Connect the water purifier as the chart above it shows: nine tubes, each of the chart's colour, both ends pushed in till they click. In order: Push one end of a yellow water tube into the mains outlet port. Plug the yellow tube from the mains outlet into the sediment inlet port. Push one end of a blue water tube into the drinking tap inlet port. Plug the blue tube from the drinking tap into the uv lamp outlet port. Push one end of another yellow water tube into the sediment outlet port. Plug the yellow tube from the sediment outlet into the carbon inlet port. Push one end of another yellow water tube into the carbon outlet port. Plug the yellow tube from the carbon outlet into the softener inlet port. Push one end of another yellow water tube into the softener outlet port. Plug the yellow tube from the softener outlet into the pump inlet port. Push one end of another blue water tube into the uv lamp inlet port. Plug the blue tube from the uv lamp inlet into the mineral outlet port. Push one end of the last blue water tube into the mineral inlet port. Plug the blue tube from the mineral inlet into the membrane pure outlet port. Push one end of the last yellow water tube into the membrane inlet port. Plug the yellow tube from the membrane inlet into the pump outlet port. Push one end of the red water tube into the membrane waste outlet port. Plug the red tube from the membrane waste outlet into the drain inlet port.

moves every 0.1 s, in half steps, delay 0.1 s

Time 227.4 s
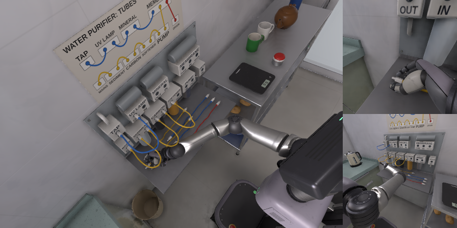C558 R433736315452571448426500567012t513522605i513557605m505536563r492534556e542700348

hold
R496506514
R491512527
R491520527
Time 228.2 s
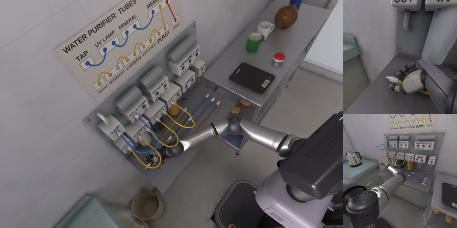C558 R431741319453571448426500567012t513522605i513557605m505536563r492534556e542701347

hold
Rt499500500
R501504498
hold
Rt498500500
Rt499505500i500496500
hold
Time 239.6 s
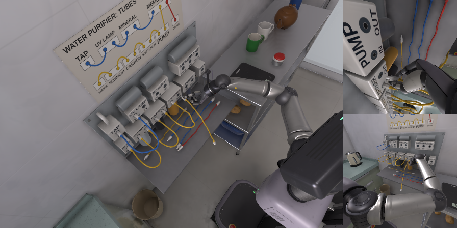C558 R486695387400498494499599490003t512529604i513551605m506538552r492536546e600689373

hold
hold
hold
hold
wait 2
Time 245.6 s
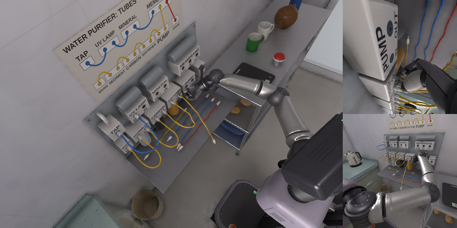C558 R480693393400499492500599488000t507535602i513554606m506538552r492536547e591689373

R494494500
R499498493
R502498490
R505498489
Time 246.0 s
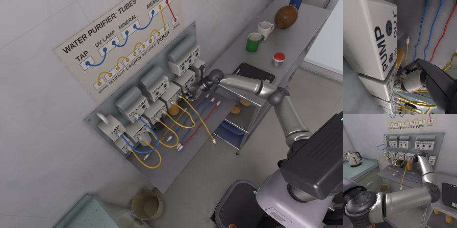C558 R481694392400499493500599488000t508534603i513553606m506537552r492536546e592688373

hold
hold
hold
hold
R502498496500500500500t507528485i506467482m500500501r500500501
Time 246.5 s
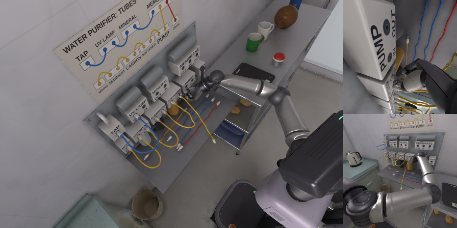C558 R481694392400499493499599489000t509533603i513553606m506537552r492536547e593688373

R501498498t505512494i503481492m499500503r500499504
Rt503493500i500499498m499499508
R507498499t503487501i499506499m500499506r500498507
R534498501t503487501i500508500
R569498505500502500500i500507501m500500502r500499505
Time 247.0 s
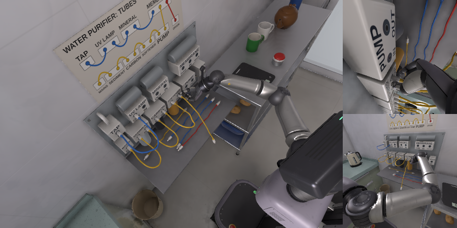C558 R482694392400499493499599489012t512523604i513557605m506536559r492534553e594689373

R605502503496502498500t500496501i500502501m500500502r500500502
R626508494493504497500m500500503
R631518477484508491500t500501500
R625528461474514485500
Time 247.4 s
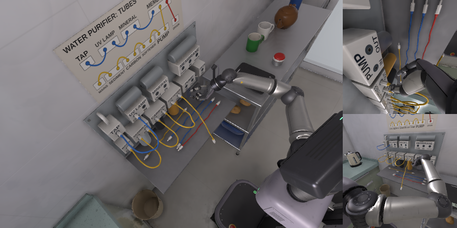C558 R500695392400500496501599485017t513519605i513560606m506536562r492533555e611688371

R606536449465518481500
R588544446461522479500
R571546443459522479500
R565548443457522478500
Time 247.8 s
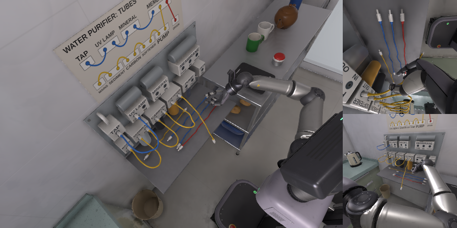C558 R516702385401511506508593465016t513519604i513560606m506536562r492533555e626686365

R563546444457522478500
R562546446457522478500
R559548447457524478500
R557546448457524478500
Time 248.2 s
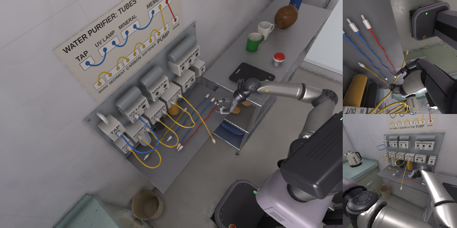C558 R527710377404525515513581443016t513519604i513560606m506536562r492533555e635684360

R549546451457524478500
R538544455457522478500
R525546461457522478500
R517544464457522478500
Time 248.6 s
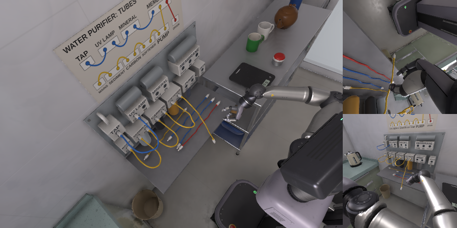C558 R534718369411541519513563424016t513519604i513560606m506536562r492533555e639683356

R509544469459522479500
R503544471459524479500
R499544471459524479500
R498544473457524478500
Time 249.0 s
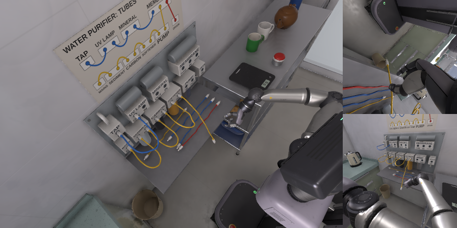C558 R536726365419556519508542410016t513519604i513560606m506536562r492533555e638684357

R498544473456522480500
R500544474459522479500
R498544473459522479500
R498544473459524479500
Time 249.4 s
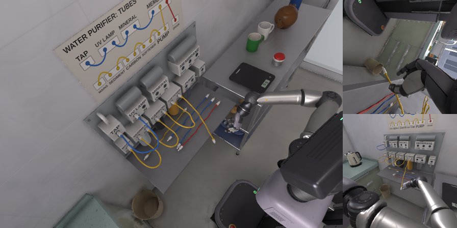C558 R536734360429569514500519402016t513519604i513560606m506536562r492533555e635685359

R496546474459524479500
R492546477459524479500
R486548481459524479500
R476550484456524480500e464532518
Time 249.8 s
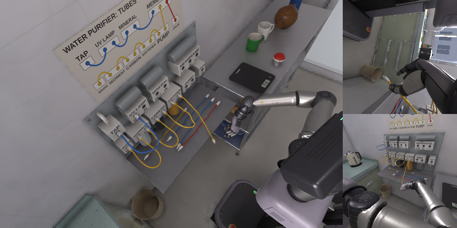C558 R536742356440580505487497401016t513519604i513560606m506536562r492533555e632688362

R463554491456524480500
R451554497460522481500
R459540500471516486500
hold
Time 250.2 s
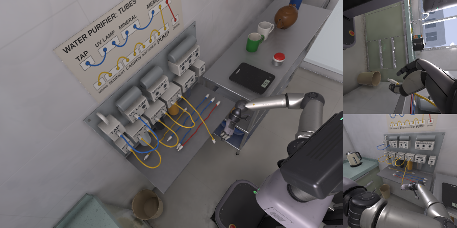C558 R530751355449586493474477406016t513519604i513560606m506536562r492533555e624695366

R492508499
hold
hold
hold
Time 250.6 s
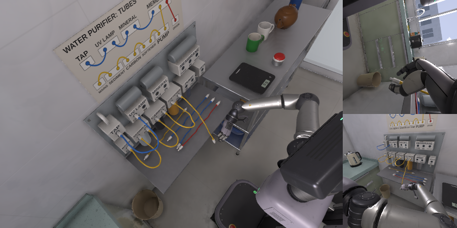C558 R529752355450586492472475407016t513519604i513560606m506536562r492533555e622695366

hold
hold
R500496500
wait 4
R480502490499500502500
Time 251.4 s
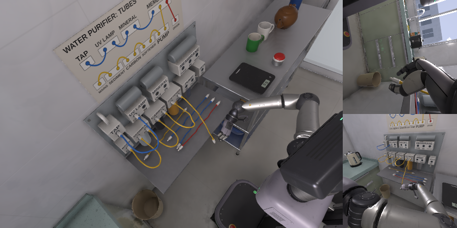C558 R529752355450586492472475407016t513519604i513560606m506536562r492533555e623695366

R464504483500502506500
R451508482
R455508488
R468506493499500502500
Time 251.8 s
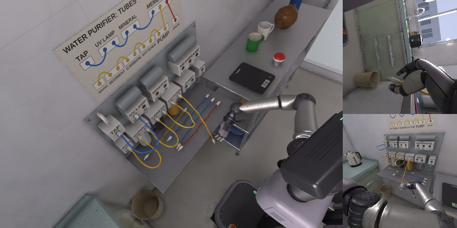C558 R523753353448585492472474407016t513519604i513560606m506536562r492533555e618698367

hold
hold
hold
hold
Rt500504500i500493499
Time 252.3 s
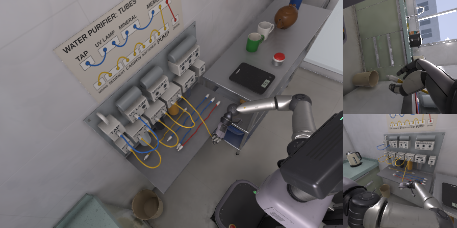C558 R521753353447585492472474408016t513519604i513560606m506536562r492533555e617699368

hold
Rt500504500i500494500
Rt500504500i500496500
Rt500504500i501496500
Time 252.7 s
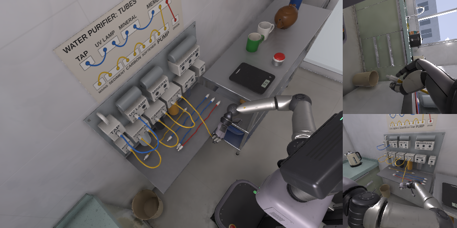C558 R521753353447585492472474408008t513524604i513553605m506536562r492533555e617699368

Rt500504500i501495500
Rt500504500i501495500
Rt500502499i500498499
Rt500508498i501493497m500500498r500500498
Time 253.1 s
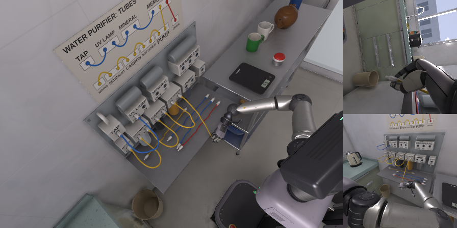C558 R521753353447585492472474408005t513526605i514550606m506536562r492533555e617699368

Rt501513496i502488495m500500497
Rt501514495i502487495r500500497
Rt501514495i502487495m500500497
Rm500500497r500500498
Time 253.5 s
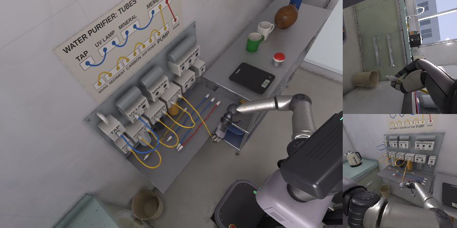C558 R521753353447585492472474408003t513528604i514549605m506536559r492534553e617699368

Rr500500498
Rm500500497r500500498
hold
R501494498502500501500t502513496m500500497r500500498
R507468499508496506500
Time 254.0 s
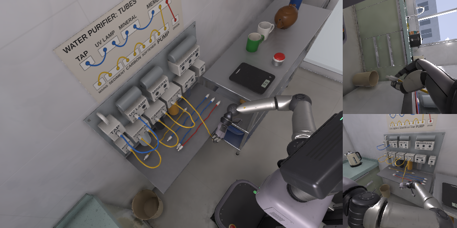C558 R521753353447585492472474408003t513528604i514549605m506537555r492534550e617699368

R515438500518490510500
R522416509529484514500m500501499r500501499
R525410519536480517500
R524420532539478521500
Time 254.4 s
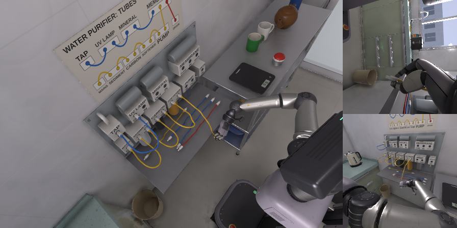C558 R523742354442581499481484403003t513528604i514549605m506537553r492534548e622693367

R522432542539478521500r500501499
R520446550539478521500
R519454553542478520500
R517456557541478521500
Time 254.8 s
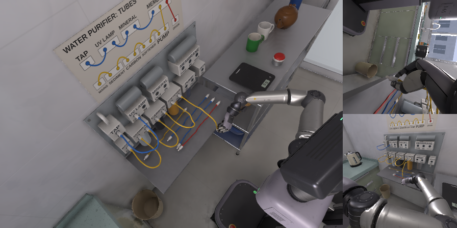C558 R527732362432573508494505400003t513528604i514549605m506538553r492535548e626689365

R517458557541478521500
R517458559541478521500
R517460557542478520500
R517460559542478520500
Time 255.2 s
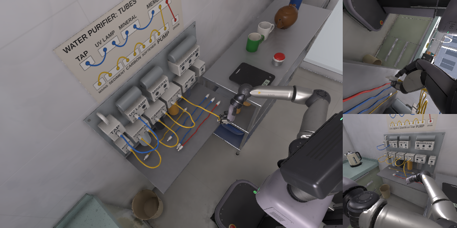C558 R529725372422561514504528404003t513528604i514549605m506538553r492535547e629687363

R514460556541478521500
R508460553541478521500
R501460548541478521500
R491462542541478521500
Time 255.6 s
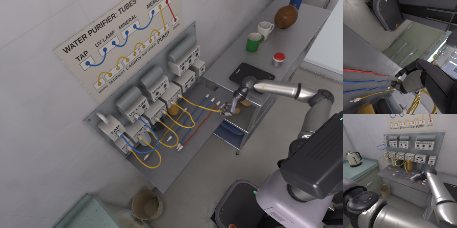C558 R531718381414547517511550414003t513528604i514549605m506538553r492535547e631686362

R483464536542478520500
R473464528541478521500
R468464525541478521500
R465464522541478521500
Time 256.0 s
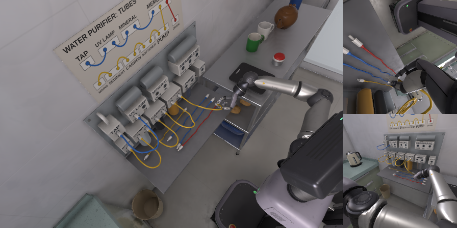C558 R527712387407533514514569429003t513528604i514549605m506538553r492535547e629685363

R463462521541478521500
R463462521541480521500
R461464521541480521500
R460464522541478521500
